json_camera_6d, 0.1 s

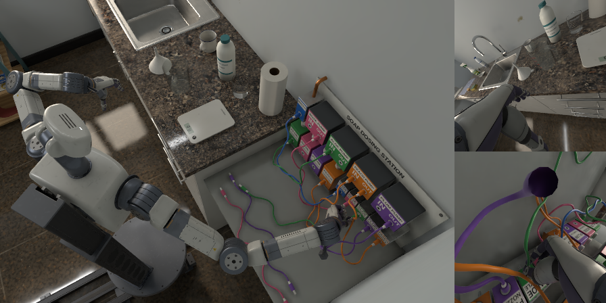R 470 260 1294, 92 4 39, -37 -29 88, 0, tips 16 40 124, 16 57 126, 7 43 71, -10 40 63, -21 39 57. L -482 -224 1424, 4 50 87, -47 78 -42, 96, tips 15 12 123, 21 -106 124, 4 -106 125, -13 -107 122, -28 -104 102. Base. Camera 1375, -4 -50 -87
{"right": {"position": [0.470, 0.260, 1.294], "rotation": [-0.154, 0.956, 0.251, -0.366, -0.291, 0.884], "gripper": 0.000, "thumb": [0.016, 0.040, 0.124], "index": [0.016, 0.057, 0.126], "middle": [0.007, 0.043, 0.071], "ring": [-0.010, 0.040, 0.063], "little": [-0.021, 0.039, 0.057]}, "left": {"position": [-0.482, -0.224, 1.424], "rotation": [0.884, 0.385, -0.264, -0.465, 0.778, -0.423], "gripper": 0.096, "thumb": [0.015, 0.012, 0.123], "index": [0.021, -0.106, 0.124], "middle": [0.004, -0.106, 0.125], "ring": [-0.013, -0.107, 0.122], "little": [-0.028, -0.104, 0.102]}, "base": [0.000, 0.000, 0.000]}

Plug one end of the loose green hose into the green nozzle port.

{"right": {"position": [0.480, 0.254, 1.295], "rotation": [-0.150, 0.956, 0.253, -0.363, -0.292, 0.885], "gripper": 0.000, "thumb": [0.017, 0.057, 0.117], "index": [0.019, 0.040, 0.119], "middle": [0.006, 0.043, 0.069], "ring": [-0.010, 0.040, 0.061], "little": [-0.020, 0.039, 0.055]}, "left": {"position": [-0.481, -0.224, 1.425], "rotation": [0.884, 0.386, -0.263, -0.465, 0.777, -0.425], "gripper": 0.096, "thumb": [0.015, 0.012, 0.123], "index": [0.021, -0.106, 0.124], "middle": [0.004, -0.106, 0.125], "ring": [-0.013, -0.107, 0.122], "little": [-0.028, -0.104, 0.102]}, "base": [0.000, 0.000, 0.000]}
